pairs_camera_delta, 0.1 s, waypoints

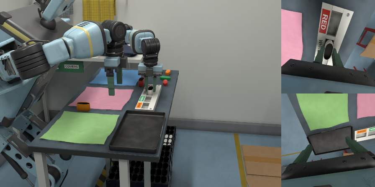R -92 -27 1270, 2 93 38, 18 -37 91, 110. L 47 -23 1628, 1 93 38, 99 5 -16, 26. Base. Camera 642, -2 -93 -38

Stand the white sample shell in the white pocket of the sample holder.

R: position x=+0 y=+0 z=+0 | L: position x=+0 y=+5 z=+2 rotation rx=+0.5 ry=-0.1 rz=-0.3 grip=-3 | base forward=+0 left=+0 turn_left=+0.0
